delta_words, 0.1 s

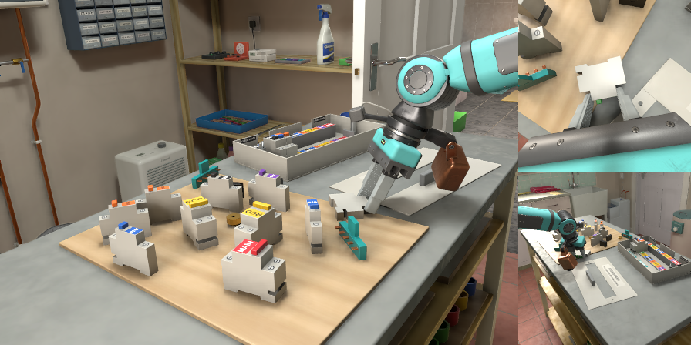R 177 351 763, -42 91 -2, -5 0 100, 42. Base. Camera 377, -2 35 94, 100 6 0

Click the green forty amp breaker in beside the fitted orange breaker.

R up 17 close 10
